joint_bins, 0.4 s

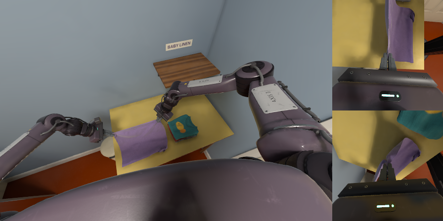R joints 83 25 -118 85 -40 9 -158, 483 -25 189, -3 39 -92, -78 -58 -22, 2. L joints 25 63 -44 91 -63 5 20, 437 271 187, 8 -52 -85, -99 -15 0, 2. Torso joints 942. Base. Camera 126 -11 840, 54 -10 -83, -18 -98 0

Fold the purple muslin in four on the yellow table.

123 117 126 107 129 135 123 0 137 116 122 109 125 123 119 0 128 128 128 128
